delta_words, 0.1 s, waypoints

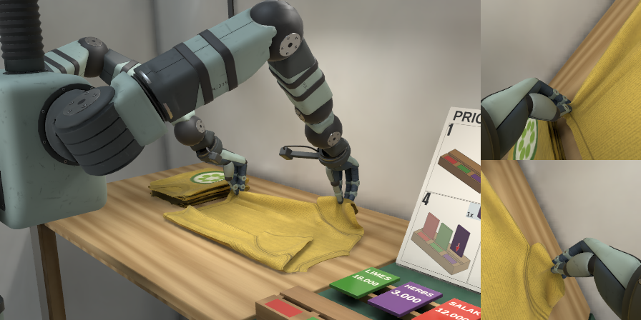R 188 401 1300, 5 100 8, 49 -9 87, 0, tips 11 36 105, 19 43 106, 3 45 106, -11 38 102. L -28 431 1503, 9 99 8, -79 12 -60, 0, tips 14 -34 104, 19 -43 106, 3 -39 106, -11 -38 102. Base. Camera 465, -1 23 97, 100 5 0

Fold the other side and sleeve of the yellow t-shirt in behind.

R right 7 down 9 away 5 tipnear 1 ccw 2t507540475i496475486m502486493r500500500 L right 2 down 1 away 1 tipleft 1t505464477i495526486m502512493r500500500 B500500500
